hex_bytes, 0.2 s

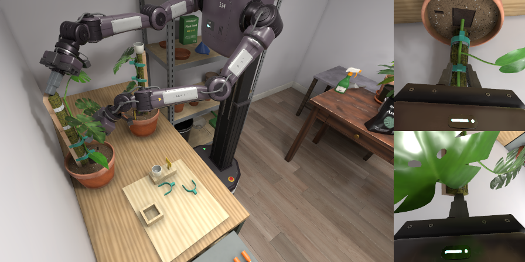R -435 402 582, -24 62 -75, 95 0 -31, 0. L -381 623 604, -70 64 -30, 39 0 -92, 29. Base. Camera 1665, 5 68 73, 100 -8 0

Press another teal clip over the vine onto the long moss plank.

800800800800800800FF38027FF80A800800800BD1800800800
